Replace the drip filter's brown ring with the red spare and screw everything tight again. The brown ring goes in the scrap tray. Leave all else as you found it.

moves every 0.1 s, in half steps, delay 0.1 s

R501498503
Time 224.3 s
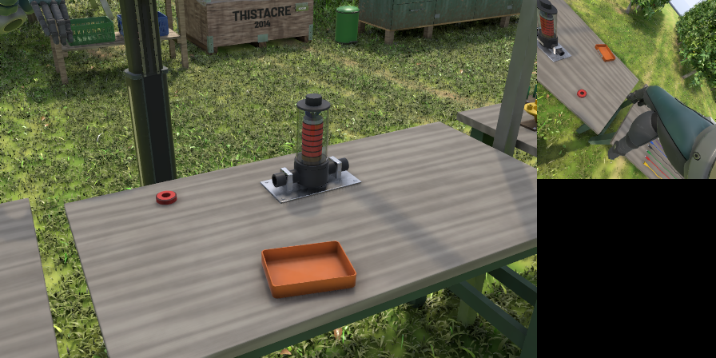C528 R373575584500600500561500421096t515488623i521606624m504606625r487607622l472604602e312573651

R501502503
R501510503e499514502
R503524504e500526500
R501534503e500538500
R502544501e501544503
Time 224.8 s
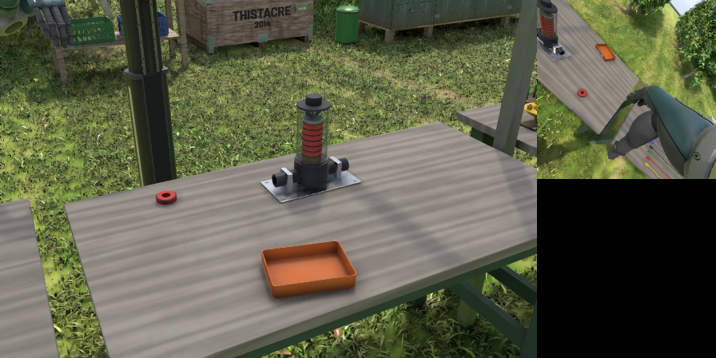C528 R373578585500600500561500421096t515488623i521606624m504606625r487607622l472604602e312576652

R502552501e501550507
R501552503e501548507
R501544503e500546504
R501538503e500542500
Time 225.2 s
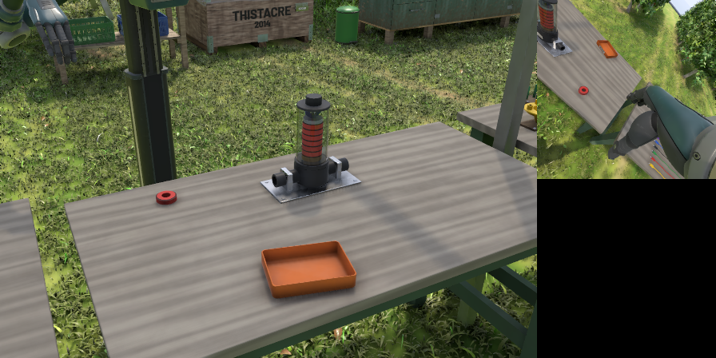C528 R373587584500600500561500421096t515488623i521606624m504606625r487607622l472604602e312585652

R501540503e500544500
R501544503e501546503
R501540503e502544501
R503540504e500542500
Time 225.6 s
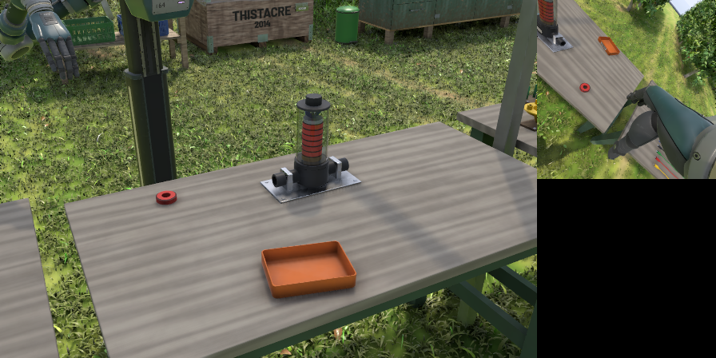C528 R373598584500600500561500421096t515488623i521606624m504606625r487607622l472604602e312595652

R503540504e500544500
R502544501e499546502
R502544501e501546503
R501540503e499542502
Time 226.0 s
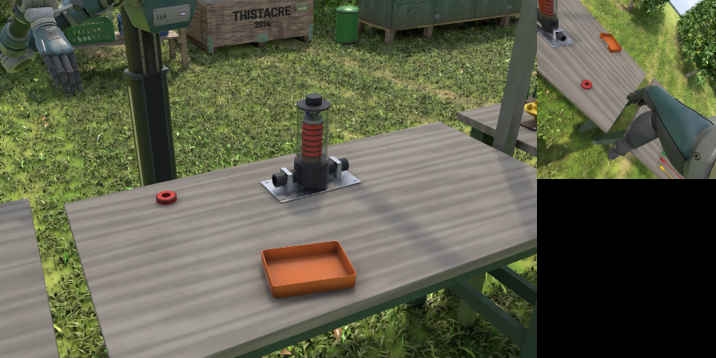C528 R373607584500600500561500421096t515488623i521606624m504606625r487607622l472604602e312604652

R501538503e500542500
R501540503e500544500
R501538503e500544500
R501530503e500540496
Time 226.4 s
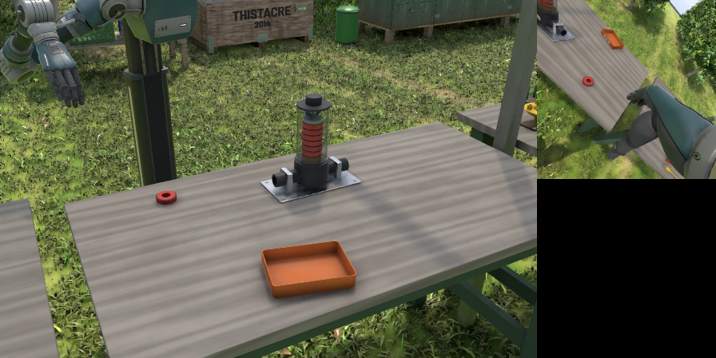C528 R373616585500600500561500421096t515488623i521606624m504606625r487607622l472604602e312613652

R502520501e500528496
R502508501
hold
hold
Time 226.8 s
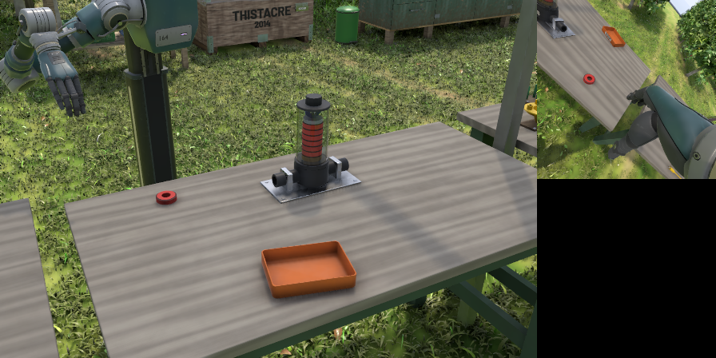C528 R373620584500600500561500421096t515488623i521606624m504606625r487607622l472604602e312618651

hold
hold
B502501499
B507505496
B515512492
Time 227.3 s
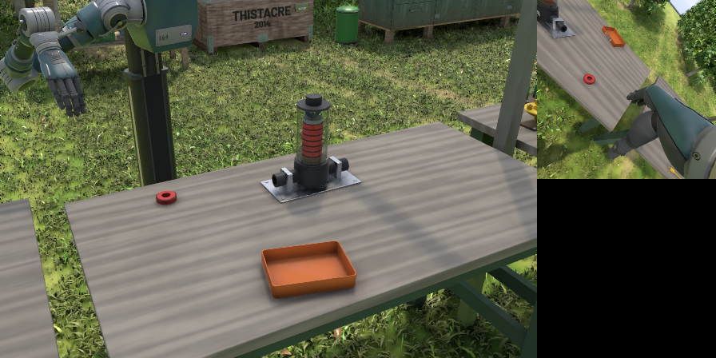C528 R373620584500600500561500421096t515488623i521606624m504606625r487607622l472604602e312618651

B523518488
B531524485
B538528481
B544532478
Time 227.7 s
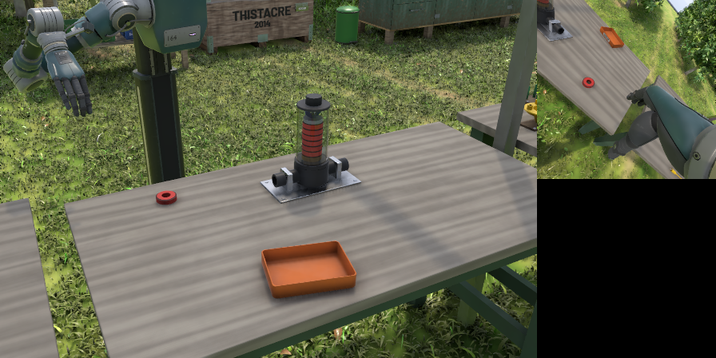C528 R379620583500600500558500419096t515488623i521606624m504606625r487607622l472604602e321618651

B549535476
B552538474
B555540472
B556541471
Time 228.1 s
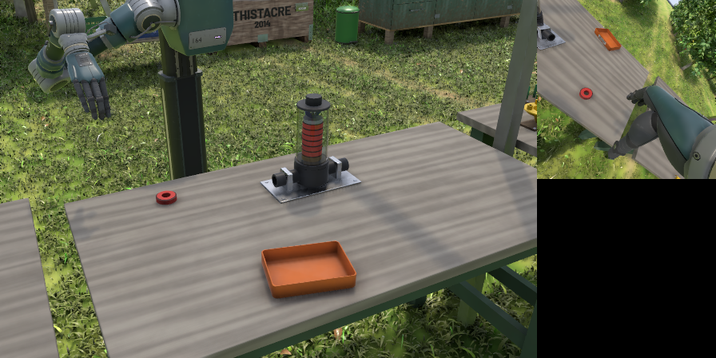C528 R394620578500600500552500415096t515488623i521606624m504606625r487607622l472604602e340618650

B557541471
B556540472
B554539473
B550537475
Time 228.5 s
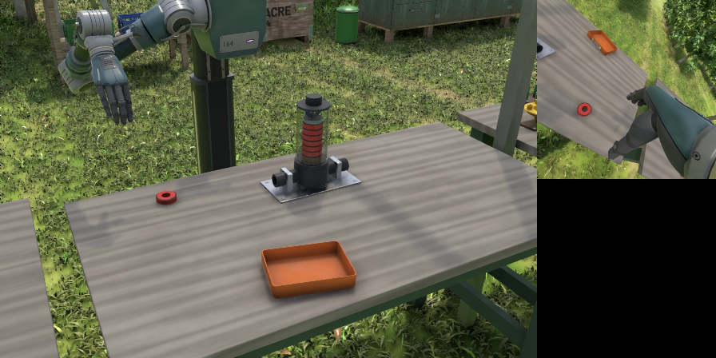C528 R408620571500600500546500411096t515488623i521606624m504606625r487607622l472604602e363618647

B545534477
B540530479
B534525482
B527520486
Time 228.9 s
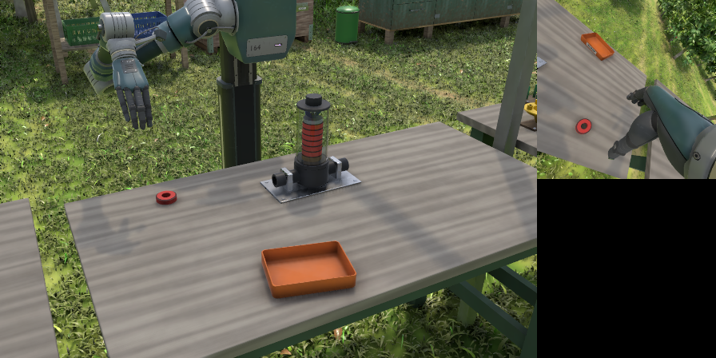C528 R423620563500600500539500408096t515488623i521606624m504606625r487607622l472604602e382618643

B519514490
B511508494
hold
hold
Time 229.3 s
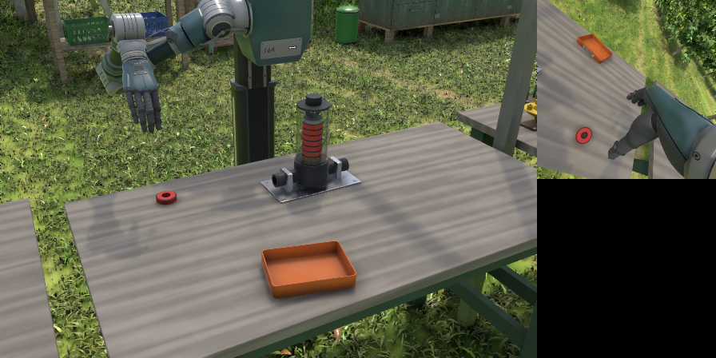C528 R429620559500600500535501406096t515488623i521606624m504606625r487607622l472604602e390618641

hold
hold
hold
hold
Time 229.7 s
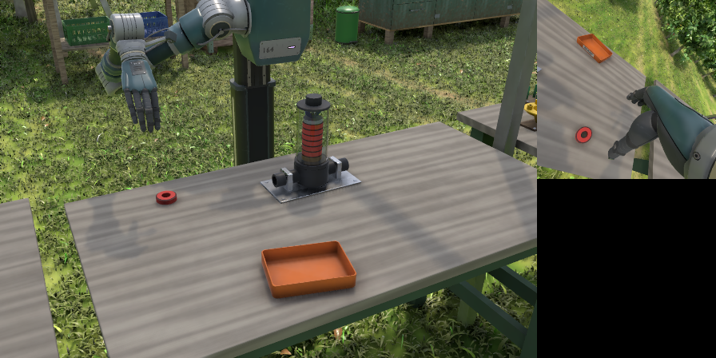C528 R428620560500600500535500407096t515488623i521606624m504606625r487607622l472604602e390618641

hold
hold
hold
Rr500497501
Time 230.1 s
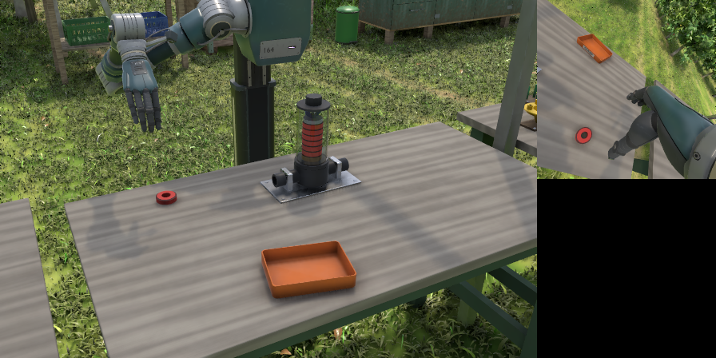C528 R429620560500600500536500407096t515488623i521606624m504606625r487607622l472604602e390618641

Ri501500500m501500500r500476499l501488505
Ri502500500m502500500r501442481l505457504
Rr502440455l507437481
Ri502500500r502461450l505449456
Rl503477457
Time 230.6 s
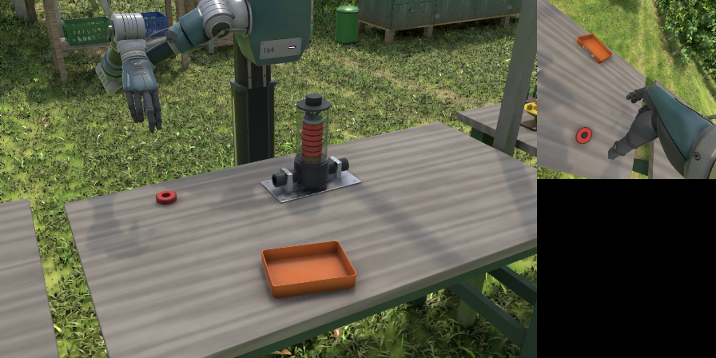C528 R429620560500600500535500407096t515488623i523605624m506606625r488551604l476562606e390618641

Rr501499488
Rl500501491
Rr501500498l500501497
R504500501r500500498l500501497
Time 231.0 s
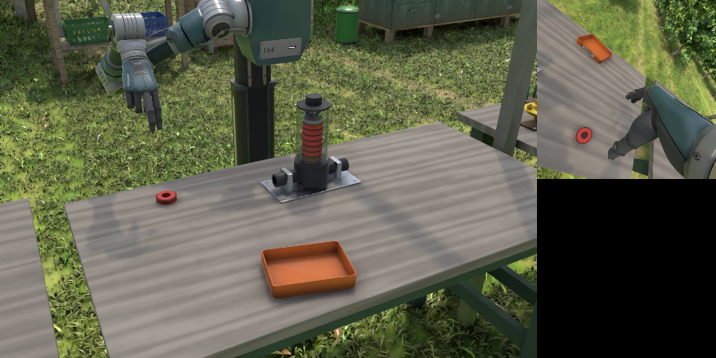C528 R429620560500600500535500407096t515488623i524605624m506606625r490540570l479539562e390618641

R507500497498500500500r500500496
R512500492
R514500488496500499500
R519502483494500499500e506506487
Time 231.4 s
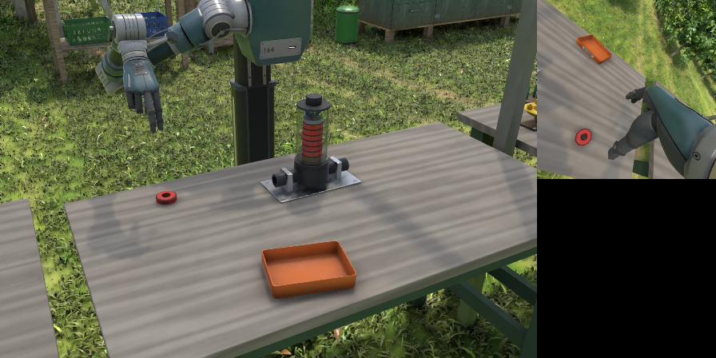C528 R430621559500600500536500407096t515488623i524605624m506606625r490540567l478540559e390618641

R524502480492500499500
R531502475492498497500
R533502473490498496500e505502483
R538502470488498496500e508506479
